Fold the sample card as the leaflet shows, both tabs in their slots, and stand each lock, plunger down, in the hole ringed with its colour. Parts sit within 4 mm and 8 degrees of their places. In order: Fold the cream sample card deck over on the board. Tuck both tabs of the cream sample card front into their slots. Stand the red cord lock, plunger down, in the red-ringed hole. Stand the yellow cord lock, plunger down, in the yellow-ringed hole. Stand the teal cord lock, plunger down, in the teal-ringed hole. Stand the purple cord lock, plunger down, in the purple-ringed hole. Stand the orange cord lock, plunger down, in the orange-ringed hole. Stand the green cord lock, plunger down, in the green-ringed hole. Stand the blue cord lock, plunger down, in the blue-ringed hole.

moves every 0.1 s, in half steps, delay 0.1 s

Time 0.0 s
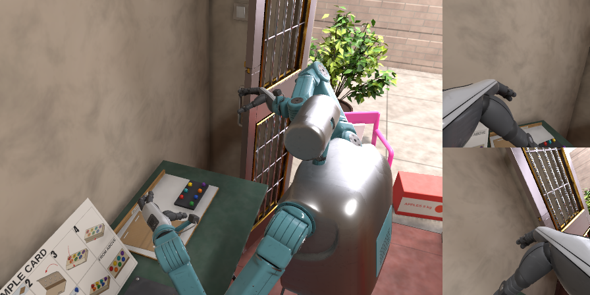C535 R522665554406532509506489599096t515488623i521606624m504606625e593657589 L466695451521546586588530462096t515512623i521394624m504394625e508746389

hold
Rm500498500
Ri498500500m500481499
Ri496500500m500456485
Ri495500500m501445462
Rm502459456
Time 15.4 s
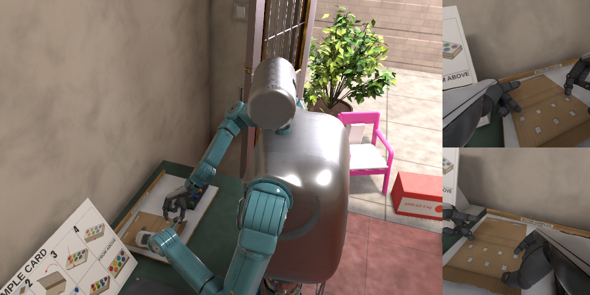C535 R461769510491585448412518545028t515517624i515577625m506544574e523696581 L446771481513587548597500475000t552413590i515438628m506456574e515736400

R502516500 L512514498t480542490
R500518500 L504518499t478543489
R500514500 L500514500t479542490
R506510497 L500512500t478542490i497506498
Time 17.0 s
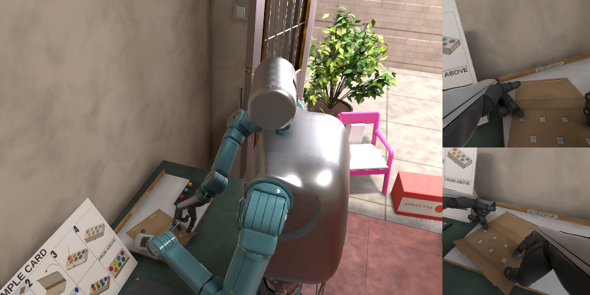C535 R472773501490585448412517545018t515522624i516567623m506544573e525704578 L444774481512587549597500475000t552413590i517454624m506456574e515736401

R506508475500498498500i499512502 L486504512t470541491i502510496
R506510475i499511501 L488504514t471540491i502511495
R504510473i500511501 L486504516t472539492e481496509
R504512473i500510501 L486504514t470541490i501510496e476494504
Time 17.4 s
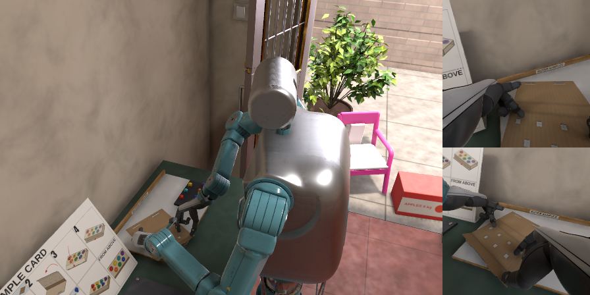C535 R473772497490585448412517545027t515518624i515575624m506544574e524705576 L442774484513587548597500475000t552414591i519455623m506456574e512735403

R502512475i500509502 L488502512t471540491e478494499
R501512478 L490502512t471539492i501511495
R497514480i500505501 L488502512t471539491i499508496
R496514486 L489500510t469541491i500507497
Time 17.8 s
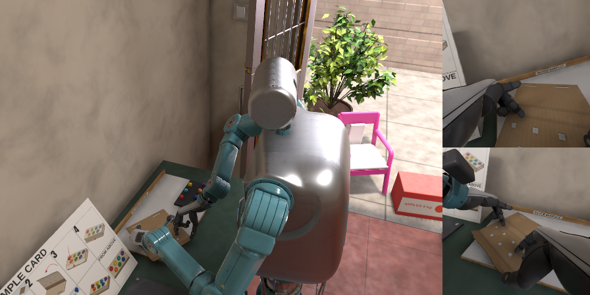C535 R473771493489585448412516545030t515517624i515580626m506544574e522706573 L439774486513587549597500475000t553414591i518455623m506456574e508734404

R499512492i500503500 L495498505t471539492i501507497
R501504496i499502500 L498492502t471539492
R504494497 L498482500t471539491
R502482498i499500500 L498474500t471539492i500503499
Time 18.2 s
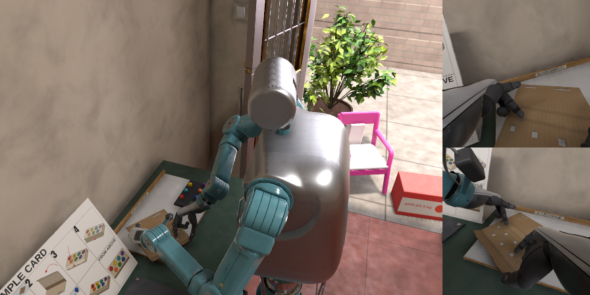C535 R472771491490585448412517545031t515517624i515582626m506544574e521707572 L439773487513587548597500475000t553414591i517454624m506456574e507734405

R500470500i500497500e491482507 L500470498t471539492i500501500
R490474504494490503500i500495499e497476519 L509472491504488501500t470541491i500501500
R471490507483470511500e509472531 L522482472514466502500t471539492i501503499e562516484
R459502510476456518500e514472536 L536492458520448501500t471539492i501503499e587518472
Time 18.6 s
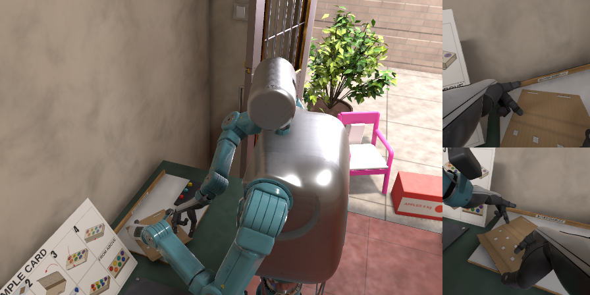C535 R471766491492583445410517539029t515517624i515578625m506544574e520704574 L439767486509585551598501481000t552414591i516447626m506456574e508734405

R455502511473452520500e510474527 L539494453522442501500t472539492i501505498e593512471
R455502511473452520500e500480512 L540496457525442502500t471541490i501507498e593508484
R455504509473452520500 L541500461525442502500t472542490i500505499e592504496
R455506497478460518500 L546508460525452504500t474540491i499505499e586496483
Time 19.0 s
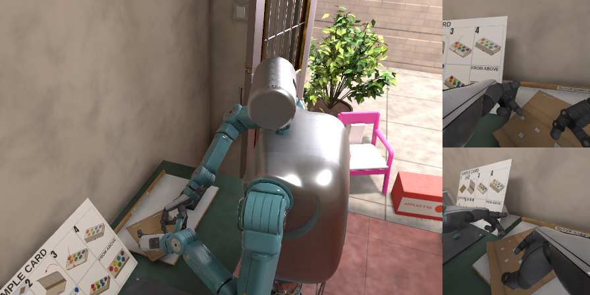C535 R462767493503571429400508503029t515517624i515577625m506544574e522698579 L447765477484575564597501523000t552413591i516446626m506456574e527737399

R453510481485474510500 L558520457528472508500t475540491i499506498e582484457
R457510472493486505500 L559526461526490510500t474542490i498507498e578480456
R467510473 L546522473519500507500t476541490
R481508481 L528516486513502504500t476540491i497507498
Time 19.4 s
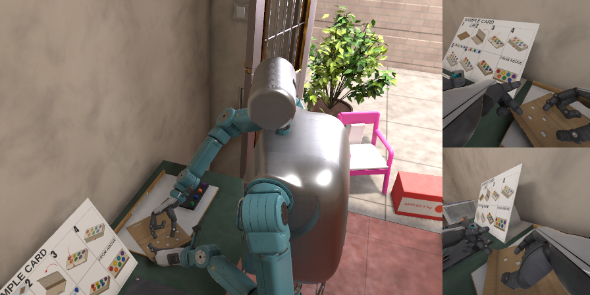C535 R453768488511564424401500485029t515517624i515577625m506544574e515699572 L457768469468562572592500540000t552413590i516445627m506456574e544735393

R490506489 L515510494507500503500t475542489i497507498
R495502495 L508506497t477541490
Lt478541490i496506498
L500502500502500500500t479541490
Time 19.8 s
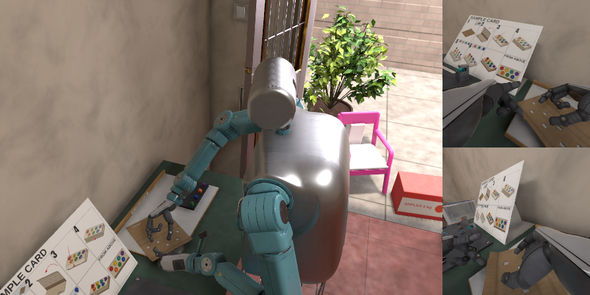C535 R451769486511564424401500485029t515517624i515577625m506544574e513700569 L460770467468558575592500540000t552413590i516445627m506456574e551733392

Lt478542489
L500500500500500500500t479541490
Lt479541489
Lt478542489i496507497
Lt478543489
Lt479541489i496505498
R497504496504498501500t500495500i500505500 Lt479541490
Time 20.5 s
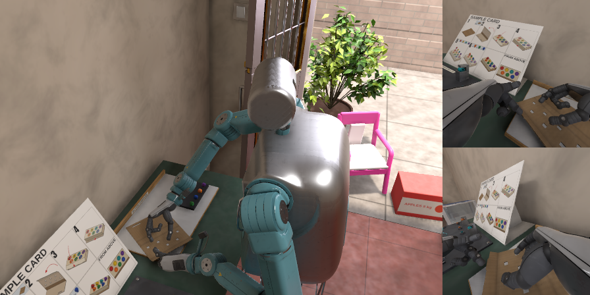C535 R451769486511564424401500486029t515517624i515577625m506544574e513700569 L460770467468557575592500540000t552413590i516446626m506456574e551733392

R493508491512494502500 Lt480541489
R490508487517492503500 Lt478543489
R490508487519494503500 Lt479541490
R493510491514496502500 Lt479541490
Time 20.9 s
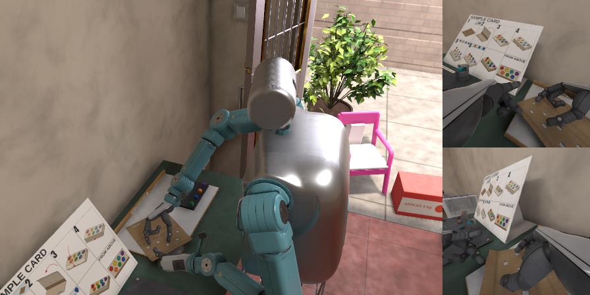C535 R450771485513571431402500482035t515512624i515582625m506544574e509697566 L460770467468557575592500540000t552413590i516444627m506456574e551733392

R495514497 Lt478543489
R500516500 Lt479542490
R502514500 Lt480542489
R500508500 Lt478543489
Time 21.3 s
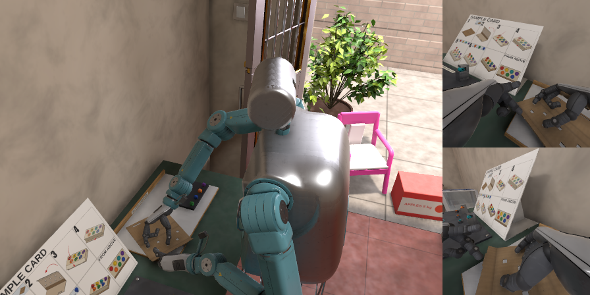C535 R449774484513574434402500480036t515512624i515582625m506544574e506696563 L460770467468557575592500540000t552413590i516444626m506456574e551733392

Lt478543489
Lt478543489
Lt479541490
Ri500501501 Lt479542489
Rt498500500 Lt478543489
Lt479542490
R502506498500504500500i500502500 Lt479541490
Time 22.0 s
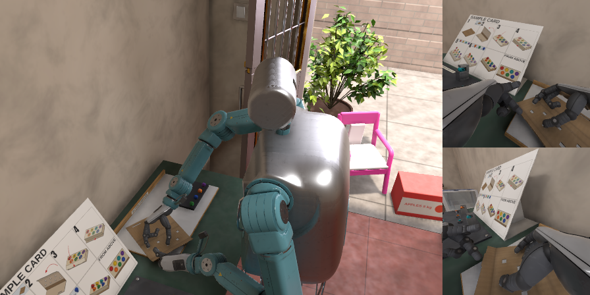C535 R449774484513574434402500481036t516511624i516581626m506544574e506697563 L460770467468557575592500540000t552413590i516444626m506456574e551733392

R504506497500510500500 Lt478543489
R504506499500516500500i499503500 Lt479541490
R504506499502522500500t497501500 Lt479542489
R502506500502526500500 Lt478543489
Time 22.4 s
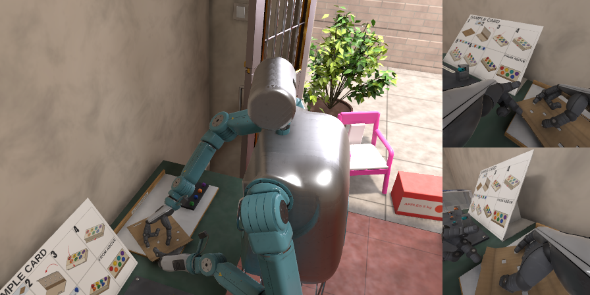C535 R449774484507574433401500489037t516511624i516582626m506544574e508699564 L460770467468557575592500540000t552413590i516445626m506456574e551733392

R498506502500528500500t498502501 Lt478543489
R495506505500530500500t500505500i500497499 Lt478543489
R491506505500530502500t500511499i500491499m500500498 Lt479541490
R489506506500528502500t501518498i501485498m500500497 Lt479541490
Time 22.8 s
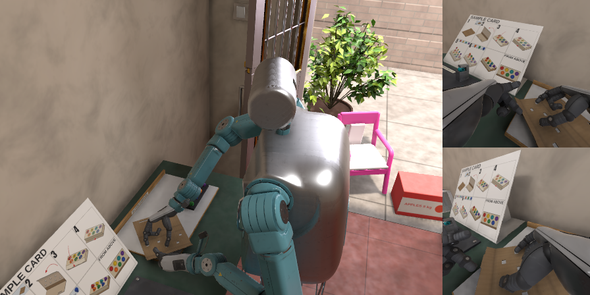C535 R448774485495574433400501508036t516511625i516581625m506544574e514705566 L460770467468557575592500540000t552413590i516445626m506456574e551733392

R487506508500528502500i501487498m500500497 Lt478543488
R487504508500526500500t499510499i500492499m500500497e514522488 Lt479542490
R487504508500524500500t499507499i500496500m500500497 Lt479542490
R489504506500516500500t499505499i500499500m500500497 Lt478543489
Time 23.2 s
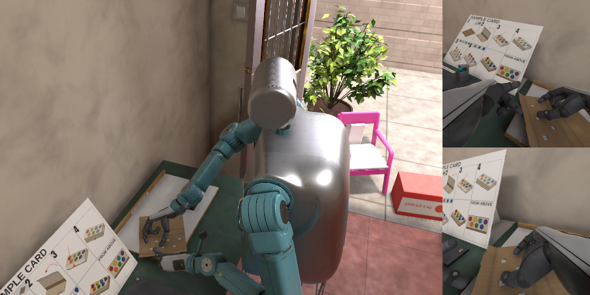C535 R445774486482574435404500526026t517518624i516574625m506544570e518711564 L460770467468557575592500540000t552413590i516445626m506456574e551733392

R494504503502508500500t499503500i499500500m500500497 Lt479542490
R498500502t498502500i499501500 L498500498t479542490
R498494502t498501500i499502500m500500499 L493502493t479541490
R502486502496492501500t499500500i500502500m500500502 L491502493t478543489
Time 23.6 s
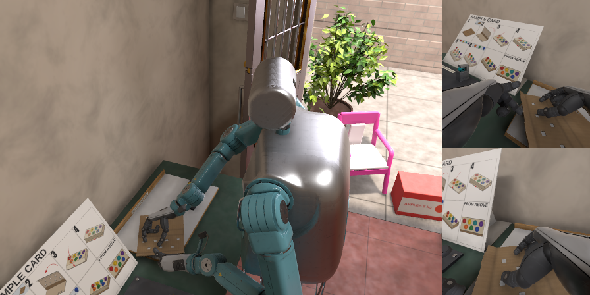C535 R444774486479575437405500531026t516518624i515575625m506544567e519712563 L460770467468557575592500540000t552413590i516445626m506456574e551733392

R512476500492476501500t500494500i500506500m500500503 Lt478543489
R520478501488460502500t500494500i500505500m500500506 Lt479542490
R522488501484448502500t500494500i500504500m500500506 Lt479542490
R520496501484452500500 Lt478543488
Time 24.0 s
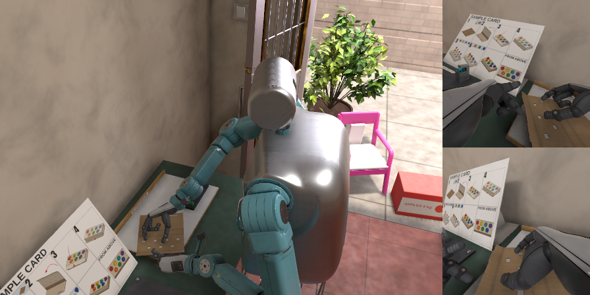C535 R447769486492570429401500511033t515514624i515580625m506543571e518707567 L459770467468557575592500540000t552413590i516445626m506456574e550733391

R516498502488464500500 Lt479542490
R510498500494476499500 Lt479542489
R506498501496486501500 Lt478543489
R502500500498494500500 Lt479542490
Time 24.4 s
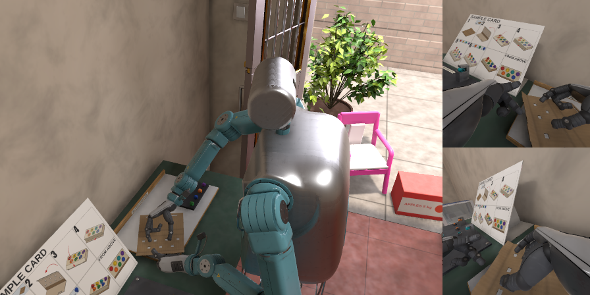C535 R451769486510565424401500487036t515512624i515581625m506544574e513701569 L459770466468557575592500540000t552413590i516445626m506456574e550733391

Lt479542490
Lt479541490
R500500500 Lt478543489
Lt478543488
Lt479542489
Lt479542490
Lt478544488
Lt479542490
R502506498500502500500t500502500i500499500 L498506498500502500500t479542489
R503520493500506500500t500511499i500490499m500500499 L495516497500506500500t479542490
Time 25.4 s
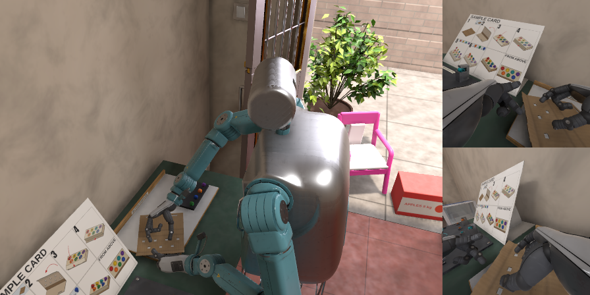C535 R451769486511564424401500486036t515512624i515581625m506544574e513700569 L459770466468557575592500540000t552413590i516445626m506456574e550733391

R503528493t500503500i500498500m499500500 L496520499500506500500t478543489
R502526498t500507500i500494500m500500499 L499516504t479542490
R500518500500502500500t500499501i500501501m500500501 L500510512t480541490
R500510500 L498506516t478543489
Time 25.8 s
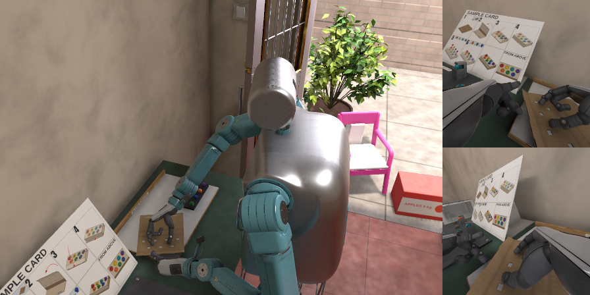C535 R452773485509564424401500488027t516518624i515576625m506544574e515705567 L458773467470557576593500537000t552413590i516445626m506456574e548733390

Rt498499500i499502500 L497502517t478543488
Ri499502500 L497500517t479542489
L498496512t479542490
Rt497499500i499503500 L499490508t478542490i497506498
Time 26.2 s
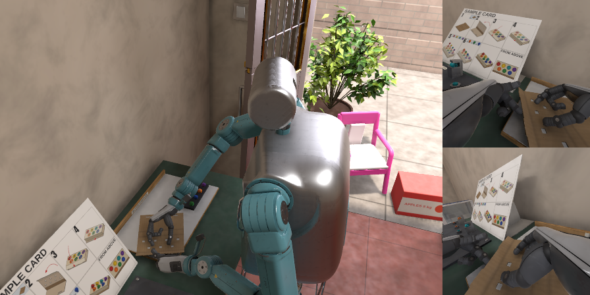C535 R451773485509564424401500489027t517517625i516575625m506544575e515705566 L458774470470557576593500537000t552413590i516445626m506456574e548734394

L500484510t477541490i497507497
Ri498504500 L498482514t476541490i498509497
Rt496498500 L497484519t475541491i499510497
L497488523500502500500t473542490i500511497
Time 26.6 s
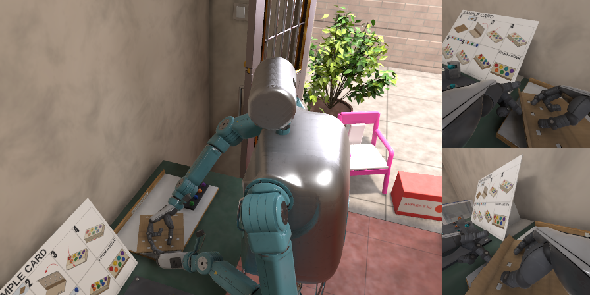C535 R451773485509564424401500489027t517517624i516575625m506544575e515705566 L458772472470558576593500537000t552413590i516445626m506456574e547735395

R502510500t496498500i498504501 L496492525t474541491i500512497e485504506
L496496525502502502500t473540491i501515495e485504508
Rt496498500i499505501 L497500521t471542491i501514496e492504511
Ri499505500 L499502518500502500500t471542491i501512496e496504513
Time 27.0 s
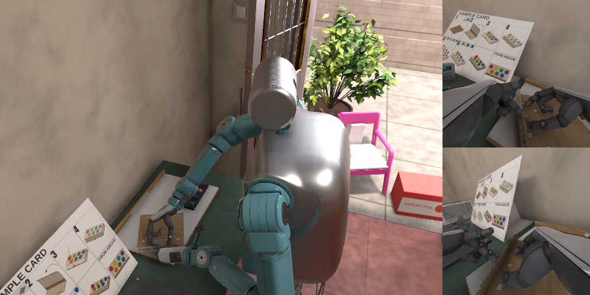C535 R451773485508564423401499489027t516517624i515575625m506544575e515705566 L457770476470558576593500536000t552413590i516446626m506456574e545735397

Ri499506500 L499504508t471541491i502512496e499502506
Rt496498500 L501504496t472540492
Rt495497499 L503504483t472540492
L504510471500498500500t470541490i502513495
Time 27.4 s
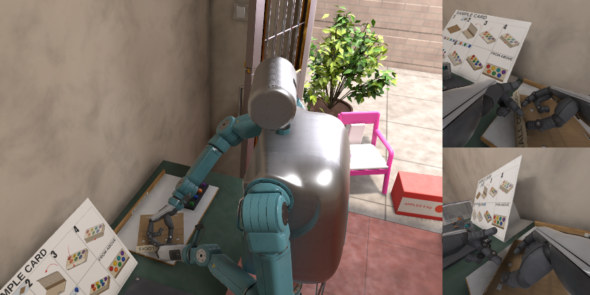C535 R451773485508564423401500489027t516518624i515576625m506544575e515705566 L457770478471557577593500536000t552413590i517449626m506456574e544736398

R502506500i499506500 L503516467t471540492i503514495
R502498502t495497500 L502518471t471540491
R500488512 L501514480t472539492i501508497
R497480533t498499501i500501500m500500499 L500508488t471539492i499503499
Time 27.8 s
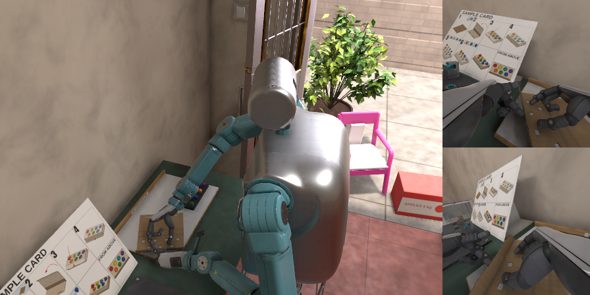C535 R451773485508564424401500489030t514517624i514580625m506544575e515705567 L458772472470557576593500536000t553414591i519451625m506456574e547735394

R494480554t503511499i502488499m500500498 L501504496t471540491i499502499
R491490574t505523496i503476496m500500497 Lt470541491
R491498582t502500500i500498500m500500501 L500502500t471539492i501504499
R492506580t501492501i499507501m500500501 Lt471539492i501504499
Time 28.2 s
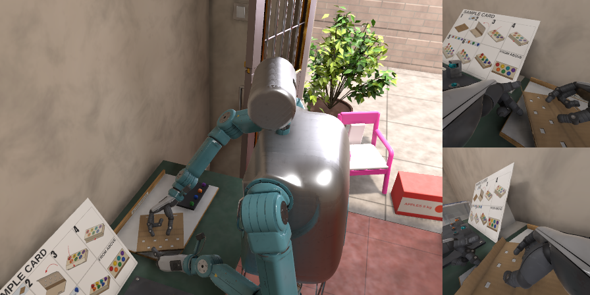C535 R450770496508564424401500489017t514525623i516570624m506544573e516700573 L458773470470557576593500536000t552414591i516447626m506456574e547734394

R494512564 Lt472539492
R497518543 Lt471541490i500503499
R497520521 Lt471541490i499503499
R499518506 Lt473540491
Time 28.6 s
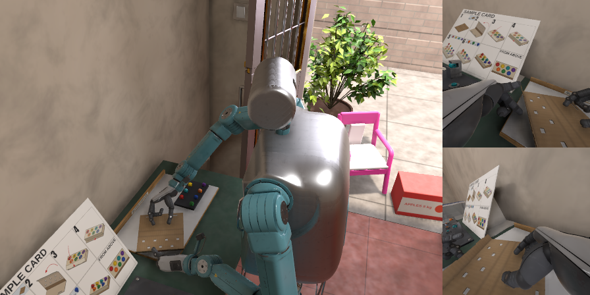C535 R449772509508564424401500489027t515518624i515576625m506544574e518698576 L458774470470557576593500536000t552414591i516445626m506456574e547734394

R500512500e505514493 Lt474539491i498504499
Lt475540490
Rt498500500 Lt474542490i497504499
Ri499502500 Lt476540491
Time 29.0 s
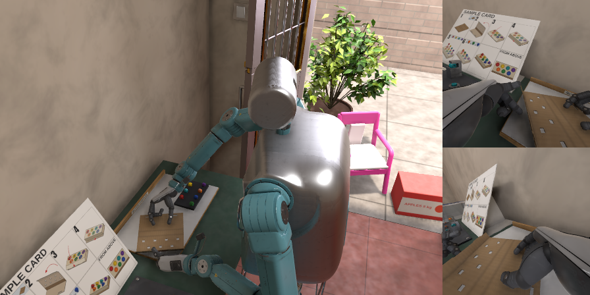C535 R448773510508564423401499489028t517517624i516576625m506544574e518700575 L458773470470557576593501536000t552413590i516444627m506456574e547734394

Lt477540490i496505498
Rt497500500 Lt476542489i496505498
Lt478540490
Rt496500501 L502500502t479541490i496504498
Ri498503501 L505500505t479540490
R502508500502502500500 L505502509500502498500t477542489i496503498
L502502512t478542489i494503498
